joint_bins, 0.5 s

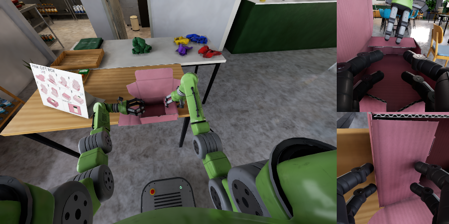R joints -4 0 66 50 59 -125 -41, 600 -102 882, 25 26 -93, -9 96 25, 60, tips 18 -36 147, 18 40 147, -18 35 146, -18 -35 147. L joints 17 26 34 19 130 -131 35, 592 100 894, 3 -100 -8, -100 -3 0, 28, tips 19 22 147, 18 -22 146, -18 -22 147, -18 22 147. Torso joints 630. Base. Camera 104 -9 1468, 59 -7 -80, -12 -99 0

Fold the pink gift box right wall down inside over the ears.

115 145 126 106 108 108 147 80 128 135 128 128 120 128 128 120 128 128 135 128 128 128 128 128 128 128 128 56 128 128 128 128 128 128 128 128 128 128 128 128 128 128 128 128
